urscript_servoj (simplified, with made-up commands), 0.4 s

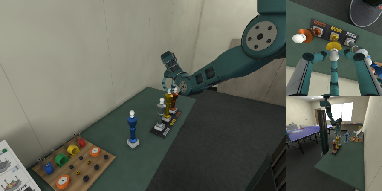R joints 38 42 72 -35 -93 -125, 465 -383 284, 1 0 -100, 20 98 1, 25, tips 0 -21 153, 18 10 153, -18 10 153. Torso joints 838. Base. Camera 158 461 697, 47 -75 -47, -85 -53 1
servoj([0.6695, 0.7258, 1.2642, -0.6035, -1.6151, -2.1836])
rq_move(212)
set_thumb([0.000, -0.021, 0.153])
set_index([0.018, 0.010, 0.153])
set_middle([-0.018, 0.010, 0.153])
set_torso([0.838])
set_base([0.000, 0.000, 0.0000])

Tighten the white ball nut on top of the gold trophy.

servoj([0.6576, 0.9417, 0.8252, -0.7099, -1.9293, -1.4457])
rq_move(238)
set_thumb([0.000, -0.015, 0.151])
set_index([0.014, 0.008, 0.153])
set_middle([-0.013, 0.008, 0.152])
set_base([0.000, 0.000, -0.0002])
